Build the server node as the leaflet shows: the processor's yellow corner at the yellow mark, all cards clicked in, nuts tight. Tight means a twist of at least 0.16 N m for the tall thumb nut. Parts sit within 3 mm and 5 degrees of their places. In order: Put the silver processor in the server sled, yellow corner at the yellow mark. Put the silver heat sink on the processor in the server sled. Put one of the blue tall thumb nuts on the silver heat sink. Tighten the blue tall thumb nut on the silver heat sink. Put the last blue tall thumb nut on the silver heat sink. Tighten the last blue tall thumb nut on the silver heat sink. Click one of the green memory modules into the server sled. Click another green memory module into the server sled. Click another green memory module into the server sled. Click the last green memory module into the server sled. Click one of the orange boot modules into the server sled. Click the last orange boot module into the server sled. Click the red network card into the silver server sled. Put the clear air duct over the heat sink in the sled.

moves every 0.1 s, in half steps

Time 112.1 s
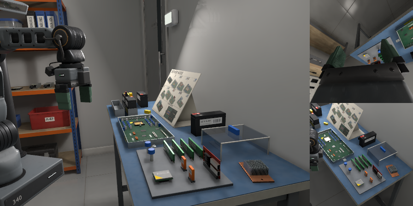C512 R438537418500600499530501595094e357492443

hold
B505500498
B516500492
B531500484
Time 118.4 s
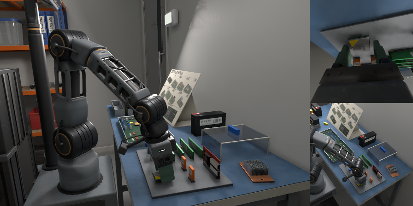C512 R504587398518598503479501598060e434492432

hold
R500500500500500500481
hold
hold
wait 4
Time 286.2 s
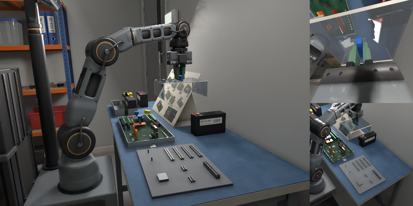C512 R524527492501600500597499523012e454498449

R420508568500498500497
R421512569500498500497
R421514569502500501497
R422518567502500501497
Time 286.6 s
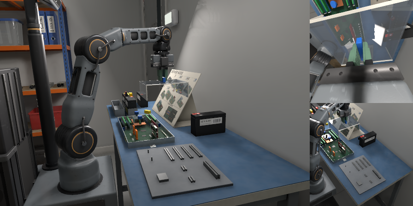C512 R507530507501600500597499524012e446495450

R424524568500498500497
R424530568499498502497
R426536564501498503497
R431544560502498501497
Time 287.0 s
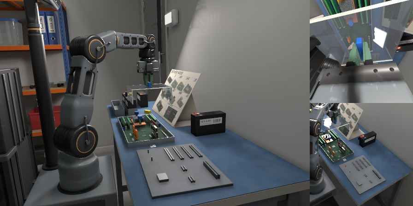C512 R490538522501600500597499525012e442495452

R434554557500500500497
R443568551500500500497
R455580541502500501497
R468580528502500501497
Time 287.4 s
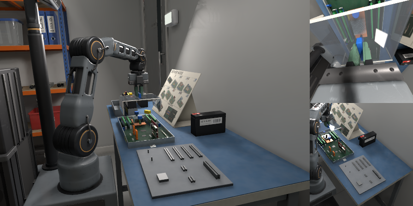C512 R478554532501600500597499525012e440496457

R485570515500500500497
R494552506500500500497
R497530501500500500497
R501516498500500500497
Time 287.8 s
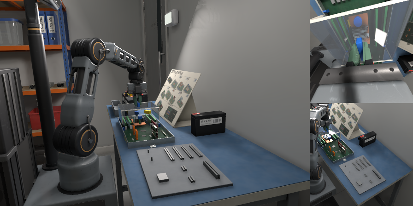C512 R477564534501600500597499525012e441497459

R503508499500500500497
R500504500500500500497
R500502500500500500497
R500498500502500501497
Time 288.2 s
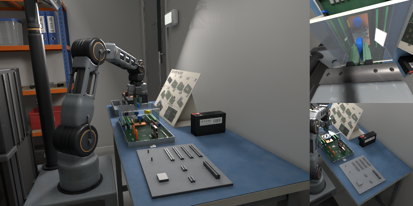C512 R477565534501600500597499525012e441497459

R501498498502500501497
R501498498500500500497
R500498500500500500497
R500500500500500500497
R498506499500500500497
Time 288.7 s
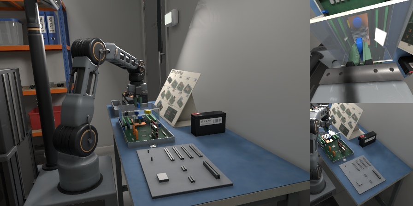C512 R477565534501600501597499525012e441497459

R498514499498500499497
R498518499497500501497
R501520498499500502497
R501520498500500500497
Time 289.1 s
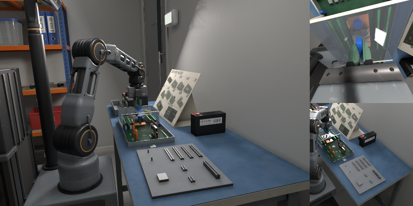C512 R477569534500600500597500525012e441497460

R501518498500500500504
R500510500
hold
hold
R500500500500500500513
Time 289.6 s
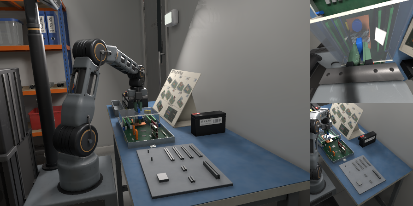C512 R477572534500600500597500525012e442497461

hold
hold
hold
hold
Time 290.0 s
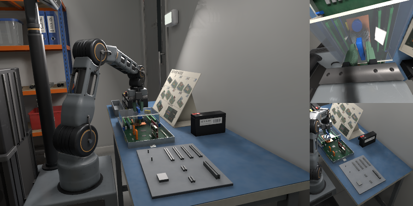C512 R477572534500600500597500525025e442497461

hold
R498496499
R500470500
R499440497
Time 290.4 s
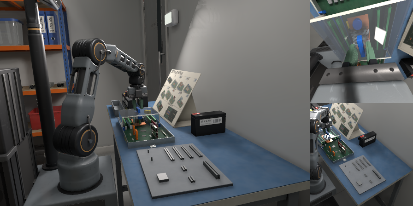C512 R477567534500600500597500525025e441497460

R495420488
R491414479500500500526
R489426474
R489446474
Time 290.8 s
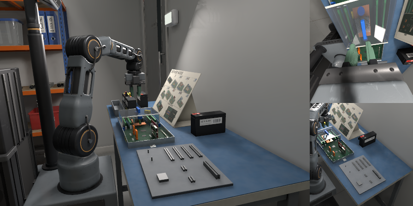C512 R475550529501600500597499525025e438495454

R493474485
R497492496
R500500500
hold
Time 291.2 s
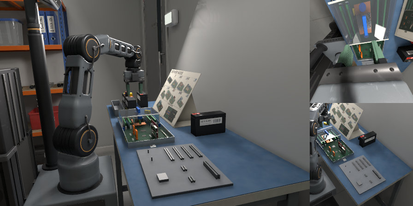C512 R474548528501600500597499525051e437494452

hold
hold
hold
hold
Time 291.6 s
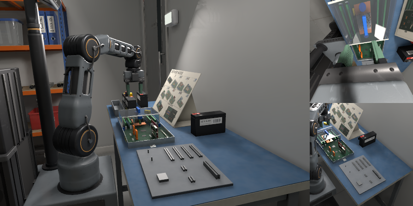C512 R474548528501600500597499525051e437494452

hold
hold
hold
hold
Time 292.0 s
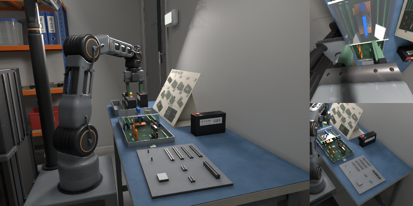C512 R474548528501600500597499525051e437494452

done
